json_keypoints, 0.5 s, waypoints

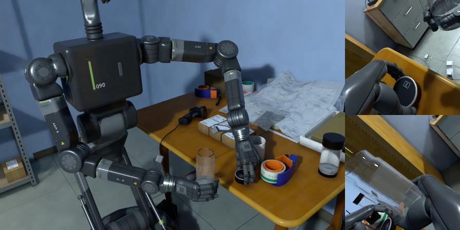R 468 167 74, 20 98 -4, 98 -20 0, 22, tips 15 24 122, 20 66 123, 4 56 123, -12 60 120, -27 85 110. L 475 319 22, 0 1 -100, -91 42 1, 64, tips 16 -5 124, 23 -84 125, 6 -84 125, -10 -43 56, -22 -42 51. Camera 1086 -403 725, -75 51 -42, 58 81 -7
{"right": {"points": [443.4, 49.9, 78.9, 447.4, 171.5, 74.1, 488.5, 162.9, 74.0], "thumb": [15.1, 24.0, 122.3], "index": [19.9, 65.8, 122.6], "middle": [4.2, 56.2, 123.2], "ring": [-12.3, 60.1, 119.6], "little": [-27.3, 85.2, 109.7]}, "left": {"points": [475.2, 317.0, 141.6, 437.3, 336.1, 21.8, 513.1, 301.0, 21.4], "thumb": [15.8, -5.1, 124.5], "index": [23.2, -83.6, 125.3], "middle": [6.3, -83.9, 125.5], "ring": [-10.0, -42.6, 55.6], "little": [-22.0, -42.2, 50.7]}}

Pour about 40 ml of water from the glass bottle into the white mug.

{"right": {"points": [442.7, 49.7, 81.3, 455.0, 169.6, 74.8, 481.4, 163.9, 74.7], "thumb": [17.8, 53.7, 113.3], "index": [19.8, 55.9, 121.3], "middle": [4.1, 50.3, 121.2], "ring": [-11.1, 55.3, 117.4], "little": [-27.2, 85.3, 109.6]}, "left": {"points": [474.2, 316.6, 142.3, 429.1, 339.2, 22.5, 520.1, 297.4, 22.2], "thumb": [14.8, 1.2, 124.5], "index": [23.3, -94.3, 125.4], "middle": [6.3, -94.5, 125.5], "ring": [-9.9, -40.4, 63.4], "little": [-21.2, -38.7, 56.8]}}
